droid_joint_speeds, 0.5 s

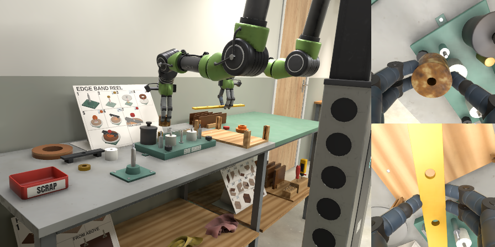R joints 10 3 94 -9 -57 -166, 541 -320 182, 0 0 -100, -93 37 0, 23, tips 0 -20 144, 12 20 146, -12 20 146. L joints -8 2 92 21 -59 147, 532 125 167, 0 0 -100, 81 -59 1, 36, tips 0 27 144, 12 -26 146, -12 -27 146. Torso joints 837. Base. Camera -314 972 380, 64 -74 -19, -75 -66 5

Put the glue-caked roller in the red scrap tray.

[0.00, 0.00, 0.00, 0.00, 0.00, 0.00, 0.93, 0.000, 0.000, 0.000, 0.000, 0.000, 0.000, 0.000, 0.000, 0.000, 0.62, -0.05, 0.07, 0.30, -0.31, -0.60, 0.83, 0.000, 0.000, 0.000, 0.000, 0.000, 0.000, 0.000, 0.000, 0.000, 0.000, 0.000, 0.000, 0.000]
